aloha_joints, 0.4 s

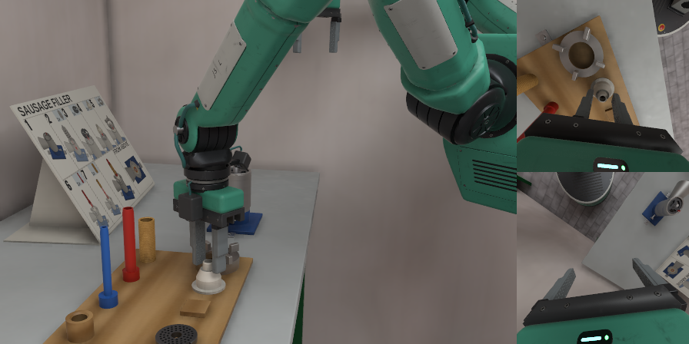R joints 122 4 -96 70 -58 98 -113, 573 74 369, 0 0 -100, 0 100 0, 110. L joints 25 127 -63 127 104 -47 103, 255 583 56, -1 0 -100, -99 -17 1, 36. Torso joints 594. Camera -384 981 393, 77 -59 -25, -61 -80 2
[0.440, 2.224, -1.095, 2.213, 1.815, -0.825, 1.801, 0.32, 2.137, 0.066, -1.672, 1.219, -1.018, 1.708, -1.979, 1.00, 0.594]

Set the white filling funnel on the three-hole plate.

[0.446, 2.227, -1.100, 2.215, 1.815, -0.819, 1.797, 0.12, 2.137, 0.066, -1.672, 1.219, -1.018, 1.708, -1.979, 1.00, 0.594]
